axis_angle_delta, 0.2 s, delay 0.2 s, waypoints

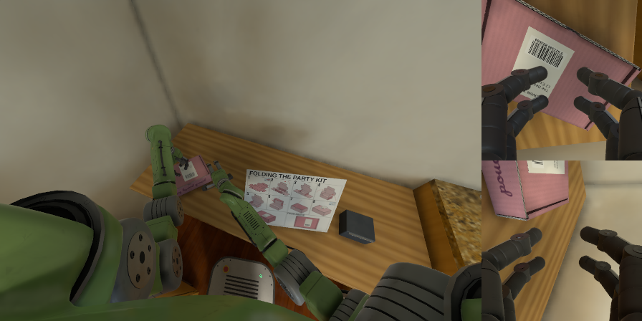R 525 219 165, 70 53 -47, 37 29 88, 40, tips 19 -28 147, 18 28 147, -18 28 147, -18 -28 147. L 506 400 153, 2 -2 -100, -90 43 -3, 30, tips 19 23 147, 18 -23 147, -18 -23 147, -18 23 146. Base. Camera 106 13 852, 59 10 -81, 16 -99 0

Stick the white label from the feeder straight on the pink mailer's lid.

right position: 0.0 0.1 -0.1; gripper: 3.9; thumb: 0.0 0.0 0.0; index: 0.0 0.0 0.0; middle: 0.0 0.0 0.0; ring: 0.0 0.0 0.0
left position: -5.6 8.2 4.3; rotation: -0.32 -0.27 -0.91 8.2; gripper: 3.1; thumb: -0.1 0.1 0.0; index: 0.0 -0.1 0.0; middle: 0.0 -0.1 0.0; ring: 0.0 0.0 0.0
base: 0.0 0.0 0.0
